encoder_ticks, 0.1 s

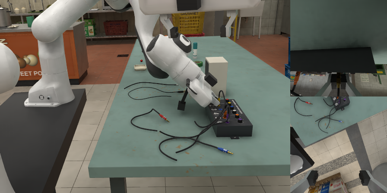R joints -64 -33 50 130 33 71 91, 527 -383 336, 11 9 -99, 87 -49 5, 80. L joints -9 55 49 100 -120 36 101, 677 -40 54, 71 -19 -68, 25 97 -1, 7. Camera 405 -872 407, 4 93 -36, 100 -6 -4
1317,1675,2619,3522,2427,2858,3082,80,1944,2675,2601,3181,682,2458,3198,7

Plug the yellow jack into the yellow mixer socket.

1316,1676,2620,3521,2427,2858,3082,80,1947,2686,2597,3175,688,2455,3191,0
